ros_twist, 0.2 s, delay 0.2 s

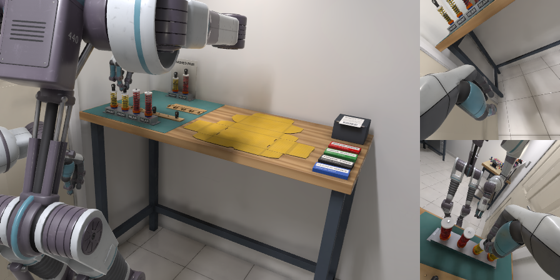R 608 118 981, 0 -1 -100, -93 38 -1, 0, tips 21 43 153, 24 71 155, 9 55 93. L 274 170 687, 0 0 -100, -100 0 0, 20, tips 22 -38 153, 30 -78 154, 6 -78 154. Base. Camera -753 -479 1333, 92 16 -36, 19 -98 6

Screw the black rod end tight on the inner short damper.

right_twist: {linear: {x: 0.003, y: -0.001, z: 0.000}, angular: {x: 0.02, y: 0.00, z: -1.70}}
right_gripper: {position: 0.000}
right_thumb: {thumb_x: 0.002, thumb_y: 0.012, thumb_z: -0.003}
right_index: {index_x: 0.003, index_y: -0.013, index_z: -0.006}
right_middle: {middle_x: 0.000, middle_y: 0.000, middle_z: -0.011}
left_twist: {linear: {x: 0.000, y: 0.000, z: 0.000}, angular: {x: 0.00, y: 0.00, z: 0.00}}
left_gripper: {position: 0.020}
left_thumb: {thumb_x: 0.000, thumb_y: 0.000, thumb_z: 0.000}
left_index: {index_x: 0.000, index_y: 0.000, index_z: 0.000}
left_middle: {middle_x: 0.000, middle_y: 0.000, middle_z: 0.000}
cmd_vel: {linear: {x: 0.000, y: 0.000}, angular: {z: 0.00}}
